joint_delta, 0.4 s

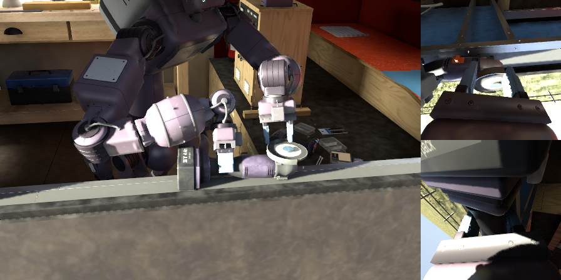R joints 59 68 -12 127 35 -108 5, 682 -356 327, 36 -38 -85, -53 67 -52, 48. L joints 117 8 -44 69 42 -101 11, 762 -220 389, 22 -11 -97, 83 54 13, 51. Torso joints 22. Camera 1168 -1098 883, -52 72 -47, 81 59 1

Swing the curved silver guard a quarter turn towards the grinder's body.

R505497494510493501502490 L500485503489486510544521
